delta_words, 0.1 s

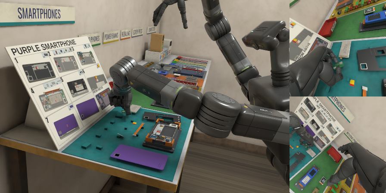R 107 45 1029, 0 100 0, -100 0 3, 96, tips 15 -12 123, 21 106 124, 4 106 125, -13 107 122, -28 104 102. L -36 370 868, 15 99 6, 32 1 -95, 5, tips 18 -32 106, 18 -60 107, 7 -44 65, -10 -41 58, -22 -41 53. Base. Camera 386, 3 32 95, 100 -9 0

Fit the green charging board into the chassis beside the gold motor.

R right 0 L right 34 up 19 near 18 tipaway 3 cw 5 close 3t501499500i500502500m500500501r500499501l500500501
